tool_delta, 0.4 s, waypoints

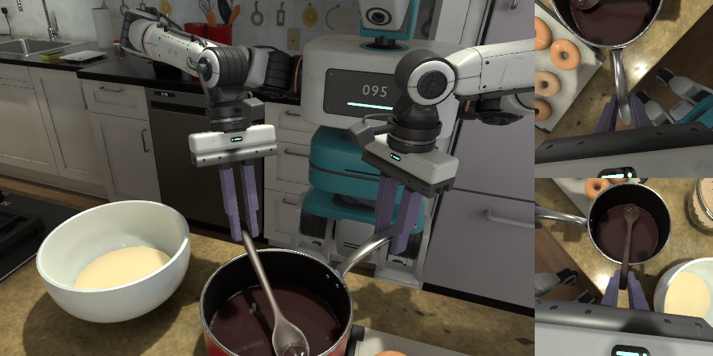R -34 384 507, 12 94 -31, -93 0 -37, 17. L 199 385 488, 0 100 0, -50 0 87, 26. Camera 496, 0 49 87, 100 -1 0

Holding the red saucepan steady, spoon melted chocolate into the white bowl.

R511498504500482501519 L500500500500501500474
